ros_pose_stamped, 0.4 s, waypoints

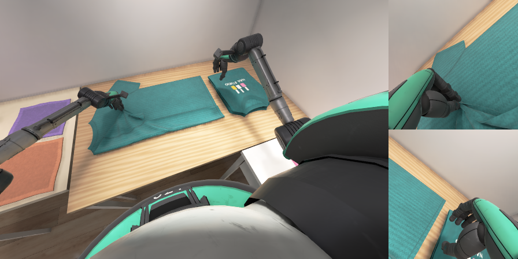R 576 -338 173, 8 1 -100, 100 2 8, 42, tips 15 18 125, 21 75 125, 4 76 125, -13 76 122, -27 78 110. L 649 177 37, 7 0 -100, -99 8 -7, 0, tips 13 -40 125, 22 -50 125, 4 -47 125, -13 -47 122, -27 -49 109. Base. Head -20 56. Camera 86 -24 573, 49 -19 -85, -34 -94 2
right_pose: {position: {x: 0.5763, y: -0.3380, z: 0.1729}, orientation: {x: 0.701, y: 0.712, z: 0.032, w: 0.028}}
right_gripper: {position: 0.0420}
right_thumb: {thumb_x: 0.0152, thumb_y: 0.0184, thumb_z: 0.1247}
right_index: {index_x: 0.0210, index_y: 0.0751, index_z: 0.1254}
right_middle: {middle_x: 0.0039, middle_y: 0.0758, middle_z: 0.1254}
right_ring: {ring_x: -0.0126, ring_y: 0.0758, ring_z: 0.1218}
right_little: {little_x: -0.0271, little_y: 0.0780, little_z: 0.1097}
left_pose: {position: {x: 0.6487, y: 0.1774, z: 0.0374}, orientation: {x: -0.676, y: 0.736, z: -0.024, w: 0.024}}
left_gripper: {position: 0.0000}
left_thumb: {thumb_x: 0.0133, thumb_y: -0.0404, thumb_z: 0.1252}
left_index: {index_x: 0.0216, index_y: -0.0500, index_z: 0.1254}
left_middle: {middle_x: 0.0040, middle_y: -0.0467, middle_z: 0.1254}
left_ring: {ring_x: -0.0126, ring_y: -0.0473, ring_z: 0.1215}
left_little: {little_x: -0.0274, little_y: -0.0492, little_z: 0.1093}
base: {forward: 0.0000, left: 0.0000, turn_left: 0.000}
head: {pan: -0.349, tilt: 0.978}

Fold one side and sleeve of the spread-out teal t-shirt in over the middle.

right_pose: {position: {x: 0.5764, y: -0.3380, z: 0.1728}, orientation: {x: 0.701, y: 0.712, z: 0.032, w: 0.028}}
right_gripper: {position: 0.0419}
right_thumb: {thumb_x: 0.0151, thumb_y: 0.0177, thumb_z: 0.1240}
right_index: {index_x: 0.0210, index_y: 0.0750, index_z: 0.1254}
right_middle: {middle_x: 0.0040, middle_y: 0.0759, middle_z: 0.1250}
right_ring: {ring_x: -0.0126, ring_y: 0.0754, ring_z: 0.1217}
left_pose: {position: {x: 0.6581, y: 0.1782, z: 0.0299}, orientation: {x: -0.676, y: 0.737, z: -0.001, w: 0.003}}
left_thumb: {thumb_x: 0.0160, thumb_y: -0.0573, thumb_z: 0.1194}
left_index: {index_x: 0.0202, index_y: -0.0409, index_z: 0.1218}
left_middle: {middle_x: 0.0049, middle_y: -0.0435, middle_z: 0.1236}
left_ring: {ring_x: -0.0126, ring_y: -0.0472, ring_z: 0.1215}
left_little: {little_x: -0.0271, little_y: -0.0494, little_z: 0.1092}
base: {forward: -0.0001, left: 0.0001, turn_left: 0.000}
